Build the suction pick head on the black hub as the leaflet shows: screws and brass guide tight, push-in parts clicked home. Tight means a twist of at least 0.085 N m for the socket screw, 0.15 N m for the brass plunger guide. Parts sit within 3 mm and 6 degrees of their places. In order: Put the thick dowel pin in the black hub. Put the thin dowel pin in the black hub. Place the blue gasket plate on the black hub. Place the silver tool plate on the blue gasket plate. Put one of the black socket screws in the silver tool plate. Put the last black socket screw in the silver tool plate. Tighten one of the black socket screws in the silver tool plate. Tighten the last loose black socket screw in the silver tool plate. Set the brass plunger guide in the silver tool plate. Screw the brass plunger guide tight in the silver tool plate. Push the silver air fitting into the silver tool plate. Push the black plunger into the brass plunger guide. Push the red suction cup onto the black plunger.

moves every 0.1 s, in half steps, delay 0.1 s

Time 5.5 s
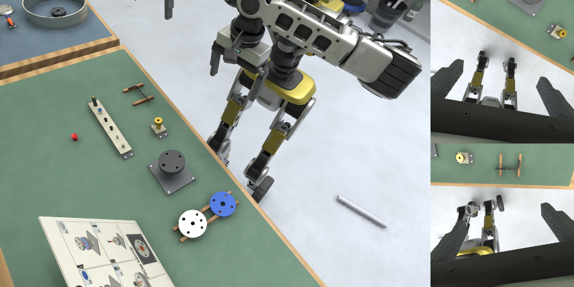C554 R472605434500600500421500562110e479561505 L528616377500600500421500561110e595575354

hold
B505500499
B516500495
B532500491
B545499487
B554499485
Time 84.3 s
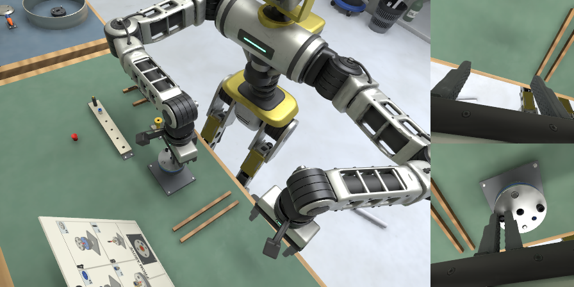C554 R497666348500600500467500595009e457613408 L552648297500600500433500574090e621601315

R502500499499606498500
R502500499499606498500
R502500499499608498500
R502500499500608500500
R502500499500606500500
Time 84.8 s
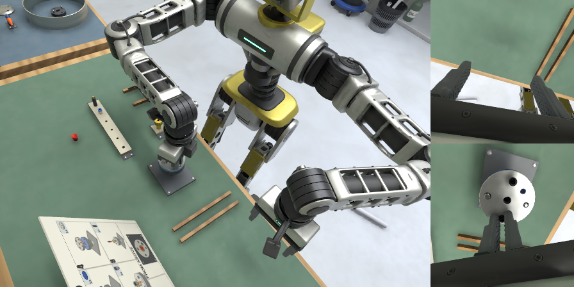C554 R497666348500600500562500579009e458615408 L552648297500600500433500574090e621601315

R502500499500606500500
R500500497497606500500
R500500497497606500500
R500500497500608500500
R500500497500608500500
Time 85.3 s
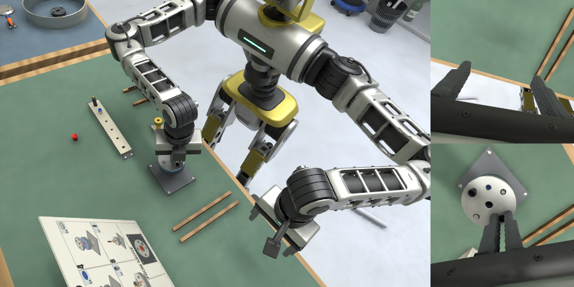C554 R498666348500600500600500492009e458616408 L552648297500600500433500574090e621601315

R500500497500606500500
R500500497497606500500
R499500498497608500500
R499500498500608500500
R499500498500606500500
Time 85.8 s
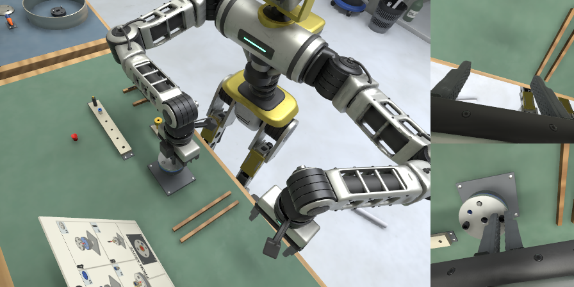C554 R498666348500600500547500412009e458619408 L552648297500600500433500574090e621601315

R499500498500606500500
R499500498500608500500
R499500498500608500500
R499500498500600500500
R499500498500562500500
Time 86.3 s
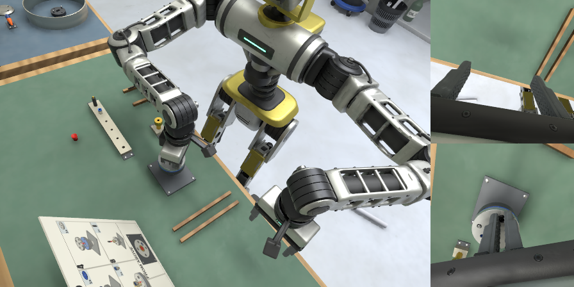C554 R498666348500600500452500412009e459621408 L552648297500600500433500574090e621601315

R499500498500522500500
hold
hold
R500500500500500500515
R500500500500500500510
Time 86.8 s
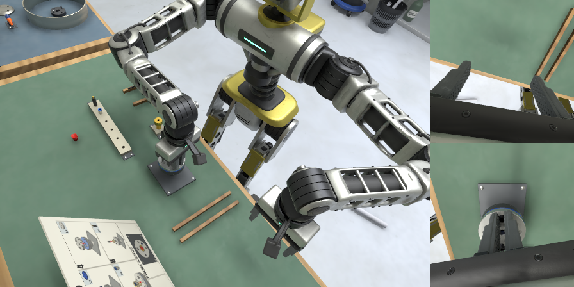C554 R498666348500600500437500423009e459622408 L552648297500600500433500574090e621601315

R500500500
hold
R500500500500474500500
R500500500500432500500
R500500500500404500500
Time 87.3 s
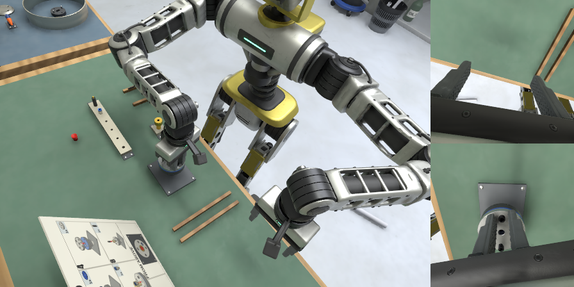C554 R498666348500600500448500415019e459621408 L552648297500600500433500574090e621601315

R500500500500396500500
R500500500500394500500
R500500500500392500500
R500500500498392501500
R500500500500394500500
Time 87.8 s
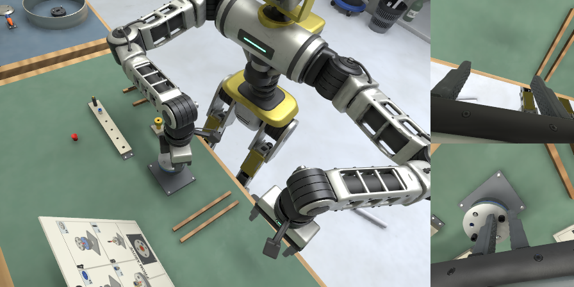C554 R498666348500600500542500409019e458618408 L552648297500600500433500574090e621601315

R500500500500394500500
R500500500500392500500
R498500501500392500500
R500498500500394500500
R500500500500394500500
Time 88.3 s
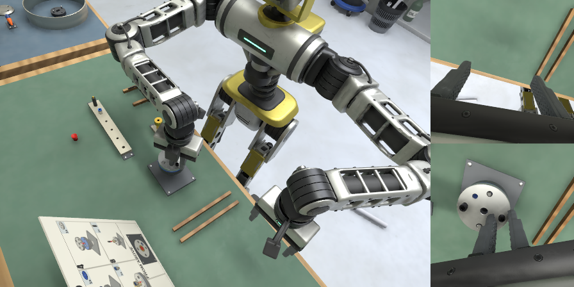C554 R497666348500600500599500486019e458615408 L552648297500600500433500574090e621601315

R500500500500394500500
R500500500500394500500
R500500500500392500500
R500500500500392500500
R500500500500394500500
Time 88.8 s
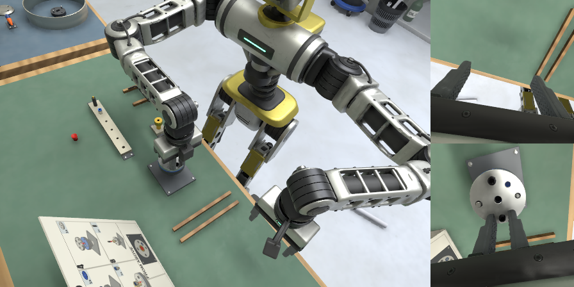C554 R498666348500600500566500575019e457614408 L552648297500600500433500574090e621601315

R500500500500394500500
R500500500500394500500
R500500500500392500500
R500500500500392500500
R500500500500394500500
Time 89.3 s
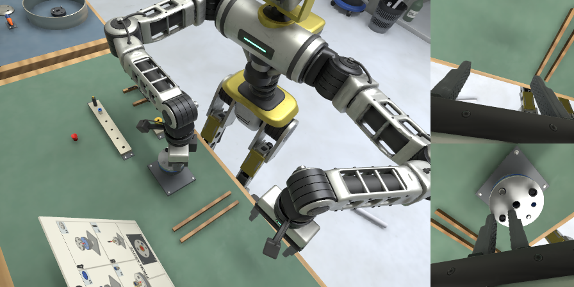C554 R498666348500600500473500596019e457612408 L552648297500600500433500574090e621601315

R500500500500394500500
R500500500500392500500
R500500500500392500500
R500500500500394500500
R500500500500394500500
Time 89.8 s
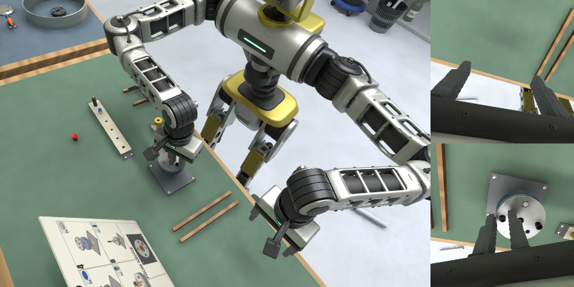C554 R498666348500600500404500529019e457611408 L552648297500600500433500574090e621601315

R500500500498416501500
R500500500498460501500
R500500500500490500500
hold
hold
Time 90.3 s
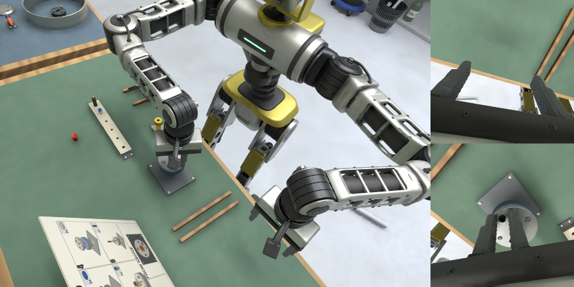C554 R497666348500600500402500482019e457611408 L552648297500600500433500574090e621601315

R500500500500500500481
hold
hold
hold
R500500500501524502500
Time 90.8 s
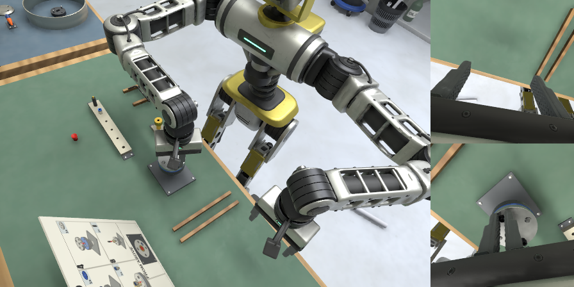C554 R498666348500600500402500482009e457611408 L552648297500600500433500574090e621601315

R500500500500566500500
R500500500500596500500
R500500500500604500500
R500500500500606500500
R500500500500606500500
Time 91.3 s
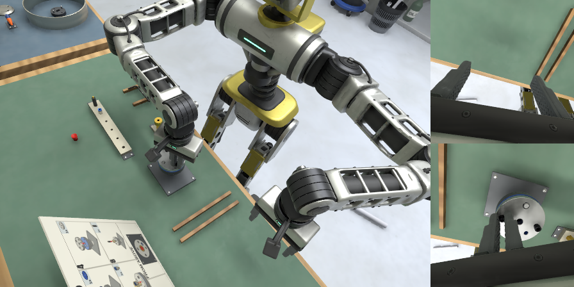C554 R497666348500600500419500559009e457611408 L552648297500600500433500574090e621601315

R500500500500606500500
R500500500499606498500e502512499
R502500499499606498500
R502500499500606500500
R502500499500606500500
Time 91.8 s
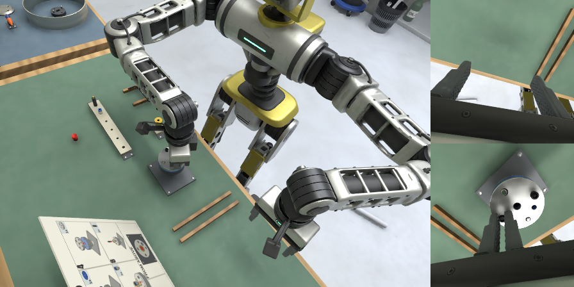C554 R497666348500600500505500600009e458613408 L552648297500600500433500574090e621601315

R502500499499606498500
R502500499499606498500
R502500499500606500500
R502500499500606500500
R500500497498606501500
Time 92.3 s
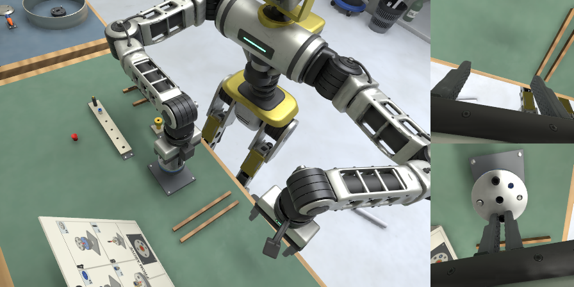C554 R497666348500600501586500551009e458615408 L552648297500600500433500574090e621601315

R500500497497604500500
R500500497497606500500
R500500497499606498500
R500500497500606500500
R500500500500606500500
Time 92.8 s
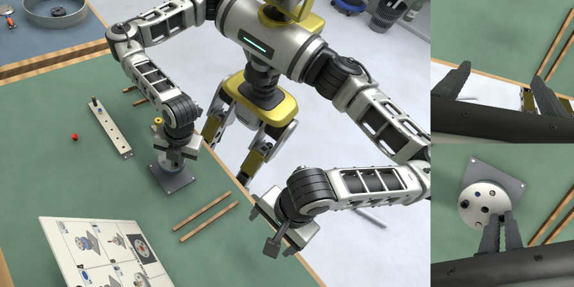C554 R497666348500600500590500457009e458617408 L552648297500600500433500574090e621601315

R500500500500606500500
R500500500499598498500
R500500500500582500500
R502500499500568500500
R502500499500560500500
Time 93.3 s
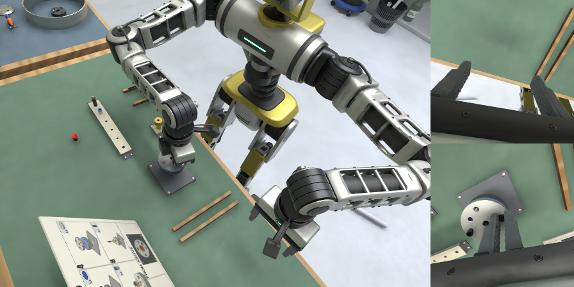C554 R497666348500600500530500405009e458618408 L552648297500600500433500574090e621601315

R502500499499556498500
R502500499500554500500
R499500498500552500500
R499500498500552500500
R499500498500554500500
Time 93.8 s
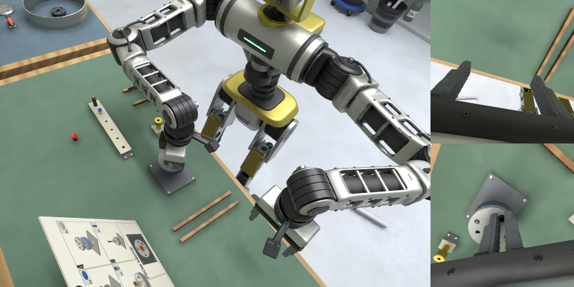C554 R497666348500600500480500402009e458619408 L552648297500600500433500574090e621601315

R502500499500554500500
R502500499497552500500
R502500499497552500500
R499500498500542500500
hold
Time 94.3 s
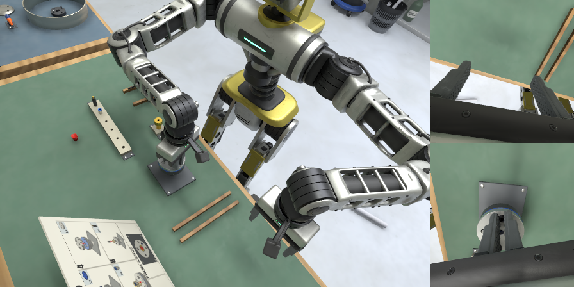C554 R498666348500600500438500422009e459621408 L552648297500600500433500574090e621601315

R499500498500506500500
hold
hold
R500500500500500500514
R500500500500500500511
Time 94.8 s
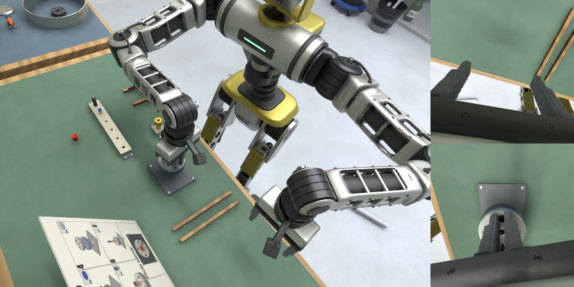C554 R498666348500600500437500423013e459621408 L552648297500600500433500574090e621601315

hold
hold
R500496500500486500500
R500492500500462500500
R500488500500436500500
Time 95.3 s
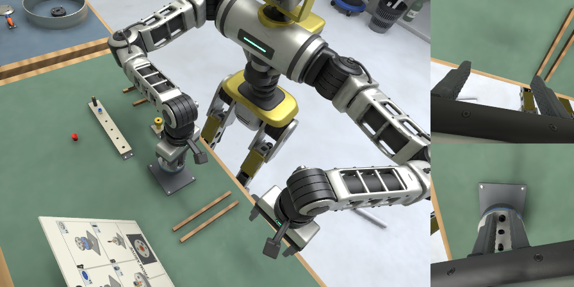C554 R498665348500600500447500415020e459620408 L552648297500600500433500574090e621601315

R500488500500414500500
R500488500500402500500
R498488501500398500500
R498488501500398500500
R498490501500398500500
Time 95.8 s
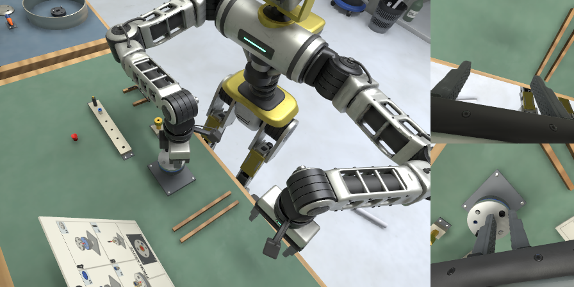C554 R497662348500600500532500405020e458616408 L552648297500600500433500574090e621601315

R498490501500400500500
R498492504500400500500
R498494504498398501500
R497494505498398501500e497498502
R495494507500398500500
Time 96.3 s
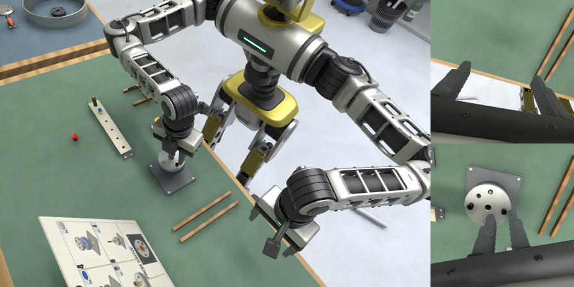C554 R497660349500600500595500470020e457614409 L552648297500600500433500574090e621601315

R495496507500398500500
R495496507500398500500
R493498508501398502500
R492500509501398502500
R492500509500398500500
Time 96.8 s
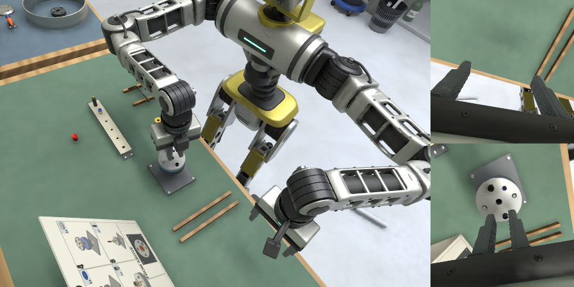C554 R495659351500600500580500560020e455612410 L552648297500600500433500574090e621601315

R492500509500398500500
R493500511500398500500
R493500511500400500500
R493500511500400500500
R492500509501398502500
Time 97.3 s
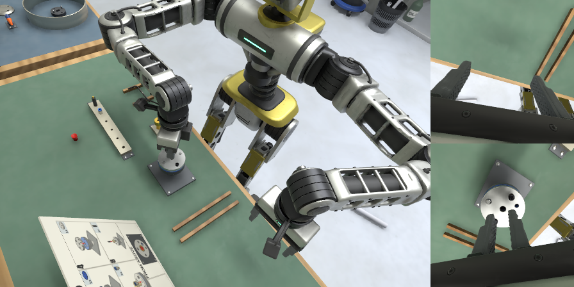C554 R493659354500600500489500599020e453611413 L552648297500600500433500574090e621601315

R492500509501398502500
R495500509500398500500
R495500509500398500500
R492500509500398500500
R493502508501398502500
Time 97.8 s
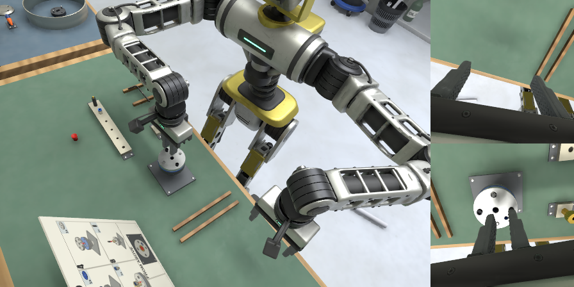C554 R491659356500600500417500556020e451611416 L552648297500600500433500574090e621601315

R493504508501398502500
R495504507500398500500
R495508507500408500500
R495514507500424500500
R495520507500448500500
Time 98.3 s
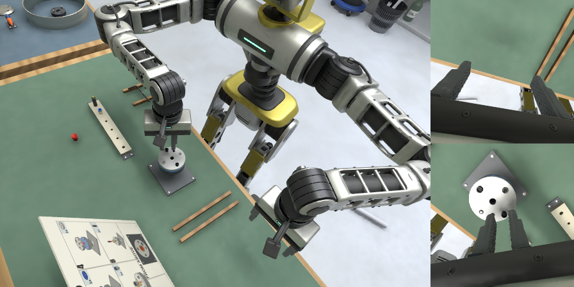C554 R490661358500600500403500474020e449611418 L552648297500600500433500574090e621601315

R498524504500476500500
R498522501
hold
R500502500
hold
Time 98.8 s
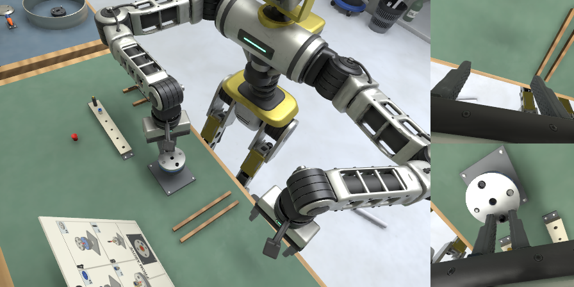C554 R489665359500600500407500464020e449613419 L552648297500600500433500574090e621601315

hold
R500500500500500500480
hold
hold
hold
R500500500500524500500
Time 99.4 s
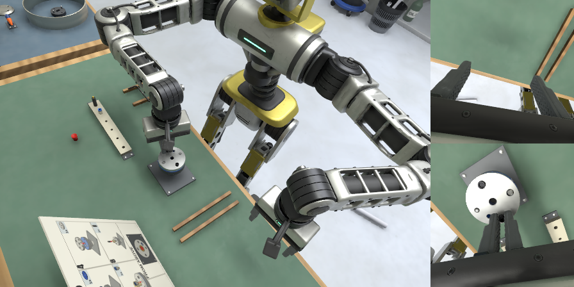C554 R489665359500600500407500464009e449613419 L552648297500600500433500574090e621601315

R500500500500568500500
R500500500500600500500
R500500500500610500500
R500500500500610500500
R500500500500610500500
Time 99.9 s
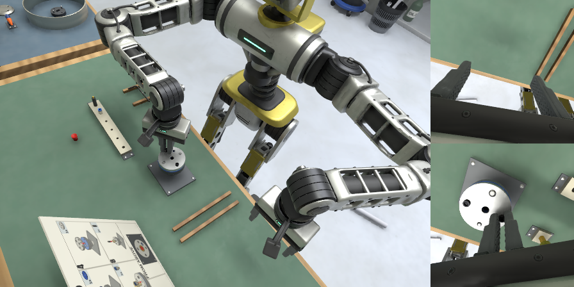C554 R489665359500600500411500545009e449614419 L552648297500600500433500574090e621601315

R500500500500610500500
R500500500499612498500
R502500499499612498500
R502500499499610498500
R502500499499610498500
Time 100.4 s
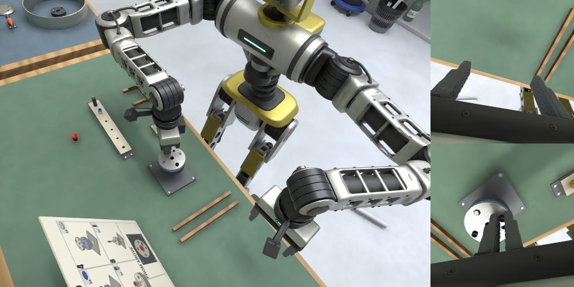C554 R489665359500600500493500600009e449616418 L552648297500600500433500574090e621601315

R502500499500610500500
R502500499500610500500
R502500499499610498500
R502500499499610498500
R502500499499612498500
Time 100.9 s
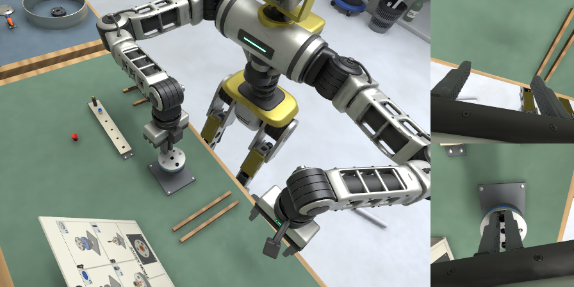C554 R489665359500600500582500557009e450618418 L552648297500600500433500574090e621601315

R502500499500612500500
R500500497500610500500
R500500497500610500500e503516500
R500500497497610500500
R500500497498610501500
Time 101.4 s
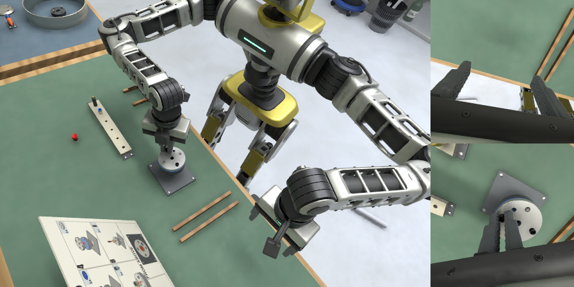C554 R489665359500600500591500459009e450621418 L552648297500600500433500574090e621601315

R500500497500610500500e500500500
R500500497499612498500e495490504
R499500498497612500500
R499500498500610500500
R499500498500610500500
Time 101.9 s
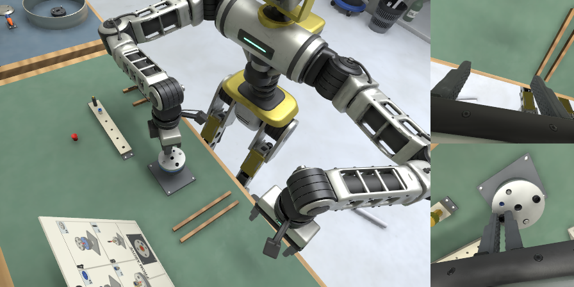C554 R489665359500600500512500401009e450621418 L552648297500600500433500574090e621601315

R499500498500610500500
R499500498500612500500
R499500498500586500500
R500500500500542500500
hold
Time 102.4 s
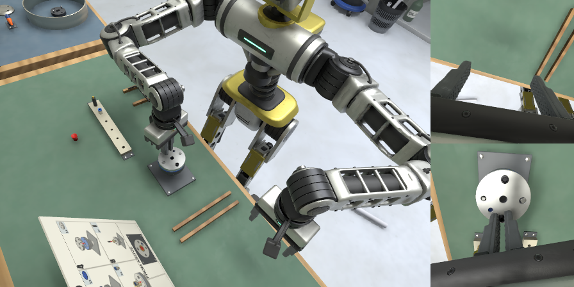C554 R489665359500600500437500422009e451623418 L552648297500600500433500574090e621601315

hold
R500500500500500500514
R500500500500500500509
R500500500500492500500
R500500500500456500500
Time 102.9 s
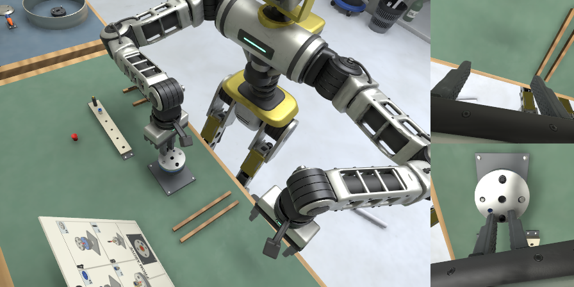C554 R489665359500600500438500421018e451623418 L552648297500600500433500574090e621601315

R500500500500418500500
R500500500500398500500
R500500500500394500500
R500500500500394500500
R500500500500394500500
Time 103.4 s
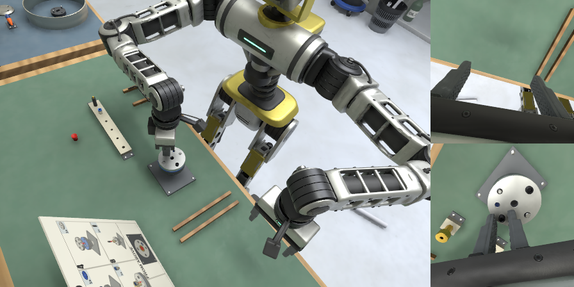C554 R489665359500600500522500402018e450621418 L552648297500600500433500574090e621601315

R500500500498394501500
R500500500498394501500
R500500500500394500500
R500500500500394500500
R500500500500394500500
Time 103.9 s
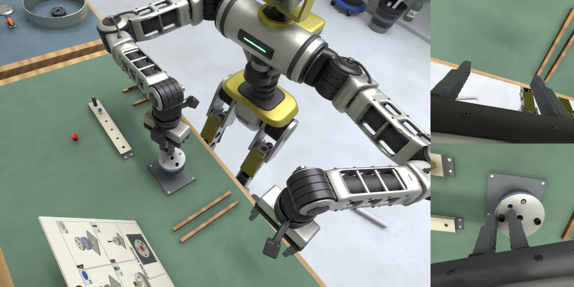C554 R489665359500600500593500464018e450618419 L552648297500600500433500574090e621601315

R500500500501394502500
R500500500501394502500
R500500500500394500500
R500500500500394500500
R500500500500394500500
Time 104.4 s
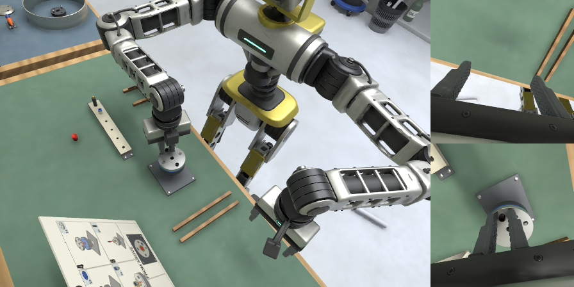C554 R489665359500600500581500558018e449616418 L552648297500600500433500574090e621601315

R500500500500394500500
R500500500500394500500
R500500500500394500500
R500500500500394500500
R500500500500394500500
